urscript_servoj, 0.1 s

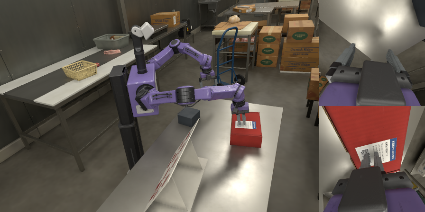R joints 116 41 51 80 -52 -80 -16, 618 -299 94, 16 -6 -98, 93 -32 17, 16. L joints 119 29 68 99 -43 -93 4, 504 80 162, 10 0 -99, -99 -4 -10, 94. Torso joints 675. Base. Camera 199 -1401 883, -4 87 -49, 99 -2 -12
servoj([2.0309, 0.7238, 0.8980, 1.4023, -0.9020, -1.4033, -0.2853]) # right
rq_move(211) # right
servoj([2.0844, 0.5066, 1.1950, 1.7278, -0.7510, -1.6284, 0.0738]) # left
rq_move(0) # left
set_torso([0.675])
set_base([0.000, 0.000, 0.0000])

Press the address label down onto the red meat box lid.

servoj([2.0478, 0.7270, 0.9148, 1.3996, -0.8829, -1.4443, -0.2758]) # right
servoj([2.0851, 0.5083, 1.1951, 1.7299, -0.7512, -1.6282, 0.0742]) # left
set_base([0.000, 0.000, -0.0002])
